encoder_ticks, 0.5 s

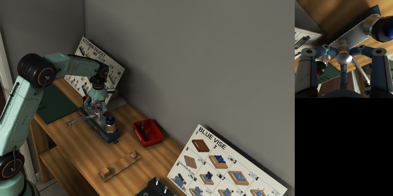R joints -9 18 94 -2 59 167, 481 78 116, 0 0 -100, -92 -39 1, 33, tips 0 -25 132, 21 12 132, -22 12 132. Torso joints 254. Base. Camera -189 -810 1125, 59 50 -63, 71 -70 11
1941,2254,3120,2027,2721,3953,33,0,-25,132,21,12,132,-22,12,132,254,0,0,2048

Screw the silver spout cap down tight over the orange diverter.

1942,2254,3120,2027,2722,3953,47,0,-31,132,27,16,132,-27,15,132,254,0,0,2048
